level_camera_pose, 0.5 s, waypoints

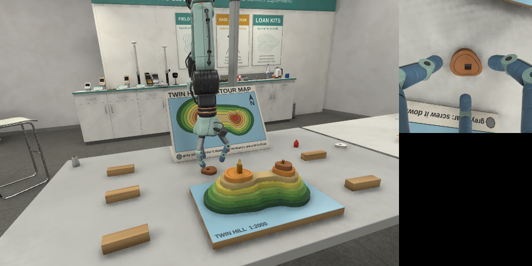R 19 276 620, 0 100 -1, -100 0 4, 66, tips 0 -41 146, 35 20 146, -36 21 147. Base. Camera 1128, -1 28 96, 100 5 0
R505569405500600499400500504066t500500500i500500500m500500500 B500500500

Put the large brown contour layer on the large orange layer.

R505578405500600499400500505066t500499500
